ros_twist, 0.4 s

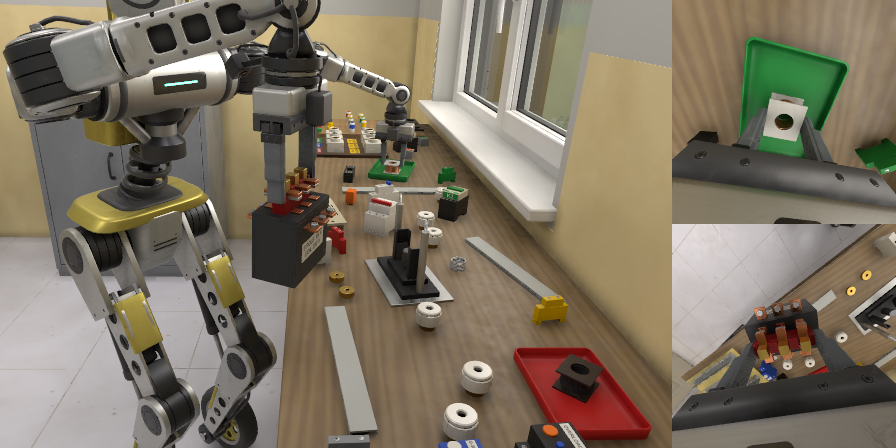R 542 -160 287, 0 0 -100, -31 95 0, 80. L 127 745 36, 0 0 -100, 92 38 0, 46. Base. Camera 976 -629 502, -56 73 -39, 78 62 3

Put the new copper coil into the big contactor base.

right_twist: {linear: {x: 0.000, y: 0.000, z: 0.000}, angular: {x: 0.00, y: 0.00, z: 0.00}}
right_gripper: {position: 0.070}
left_twist: {linear: {x: 0.002, y: 0.000, z: 0.037}, angular: {x: 0.00, y: 0.00, z: 0.00}}
left_gripper: {position: 0.041}
cmd_vel: {linear: {x: 0.000, y: 0.000}, angular: {z: 0.000}}
